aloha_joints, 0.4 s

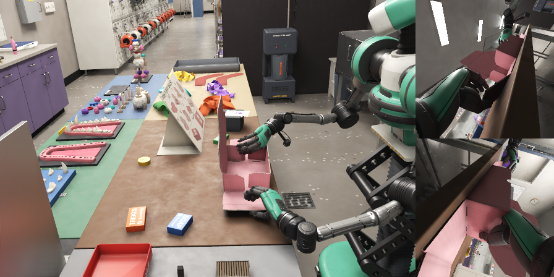R joints 13 26 -20 107 46 -33 -94, 579 -115 852, 91 -5 -41, 6 100 2, 0, tips 15 41 125, 20 54 125, 5 54 125, -12 52 122, -27 51 110. L joints 22 22 9 68 113 -75 -125, 571 247 837, 69 -55 -47, 5 69 -72, 25, tips 15 -27 125, 21 -67 125, 4 -67 125, -12 -68 121, -27 -73 110. Torso joints 243. Base. Camera 663 1177 1476, 4 -92 -40, -100 -2 -5
[0.380, 0.380, 0.158, 1.184, 1.971, -1.305, -2.178, 0.26, 0.015, -0.027, 0.125, 0.021, -0.067, 0.125, 0.004, -0.067, 0.125, -0.012, -0.068, 0.121, -0.027, -0.073, 0.110, 0.233, 0.448, -0.344, 1.869, 0.807, -0.577, -1.634, 0.00, 0.015, 0.041, 0.125, 0.020, 0.054, 0.125, 0.005, 0.054, 0.125, -0.012, 0.052, 0.122, -0.027, 0.051, 0.110, 0.243, 0.000, 0.000, 0.000]

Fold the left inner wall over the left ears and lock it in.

[0.365, 0.366, 0.143, 1.237, 1.950, -1.279, -2.155, 0.10, 0.015, -0.036, 0.125, 0.021, -0.058, 0.126, 0.004, -0.059, 0.125, -0.012, -0.060, 0.121, -0.028, -0.065, 0.110, 0.223, 0.455, -0.356, 1.853, 0.822, -0.528, -1.671, 0.00, 0.018, 0.063, 0.116, 0.021, 0.044, 0.121, 0.005, 0.046, 0.121, -0.011, 0.045, 0.119, -0.027, 0.051, 0.110, 0.242, 0.000, 0.000, 0.000]
